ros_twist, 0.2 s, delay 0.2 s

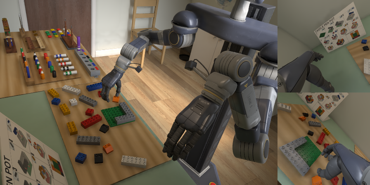R 396 -318 73, -6 0 -100, 100 3 -6, 46, tips 15 17 124, 24 78 125, 7 78 126, -10 40 66, -21 39 59. L 547 187 288, 0 0 -100, -100 0 0, 96, tips 15 12 123, 21 -106 124, 4 -106 125, -13 -107 122, -28 -104 102. Base. Camera 962 393 718, -61 -57 -55, -74 66 12

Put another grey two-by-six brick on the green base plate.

right_twist: {linear: {x: 0.135, y: -0.164, z: -0.020}, angular: {x: 0.03, y: -0.09, z: 0.52}}
right_gripper: {position: 0.045}
right_thumb: {thumb_x: 0.000, thumb_y: 0.000, thumb_z: 0.000}
right_index: {index_x: 0.000, index_y: 0.000, index_z: 0.000}
right_middle: {middle_x: 0.000, middle_y: 0.000, middle_z: 0.000}
right_ring: {ring_x: 0.000, ring_y: 0.000, ring_z: 0.000}
right_little: {little_x: 0.000, little_y: 0.000, little_z: 0.000}
left_twist: {linear: {x: 0.000, y: 0.000, z: 0.000}, angular: {x: 0.00, y: 0.00, z: 0.00}}
left_gripper: {position: 0.096}
left_thumb: {thumb_x: 0.000, thumb_y: 0.000, thumb_z: 0.000}
left_index: {index_x: 0.000, index_y: 0.000, index_z: 0.000}
left_middle: {middle_x: 0.000, middle_y: 0.000, middle_z: 0.000}
left_ring: {ring_x: 0.000, ring_y: 0.000, ring_z: 0.000}
left_little: {little_x: 0.000, little_y: 0.000, little_z: 0.000}
cmd_vel: {linear: {x: 0.000, y: 0.000}, angular: {z: 0.00}}
